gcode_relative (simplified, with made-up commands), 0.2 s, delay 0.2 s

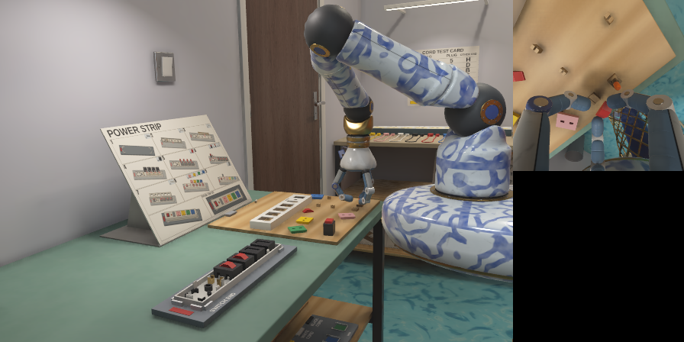R 336 -130 32, 0 0 -100, -97 -26 0, 28, tips 0 -21 131, 21 10 132, -20 10 132. Base. Camera 10 1021 348, 47 -86 -19, -88 -47 -4

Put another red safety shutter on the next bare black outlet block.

G91 G1 X0.0 Y0.2 Z1.2 A0.0 B0.0 C0.0 S13.5
